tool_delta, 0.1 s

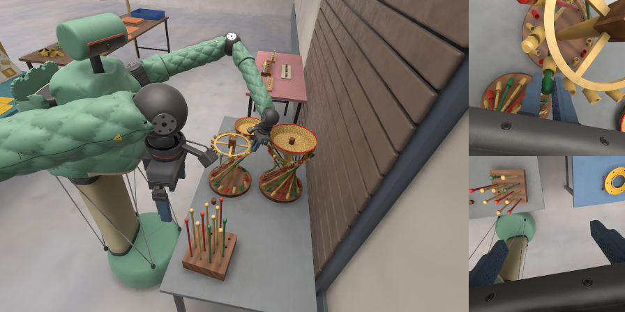R -110 421 349, 0 100 0, -8 0 -100, 110. L 150 818 1009, -26 96 6, -23 -13 96, 15. Base. Camera 1868, 4 66 75, 100 -5 0

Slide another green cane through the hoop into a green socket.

R500500500500500500500 L503499507500500500494 B500500500
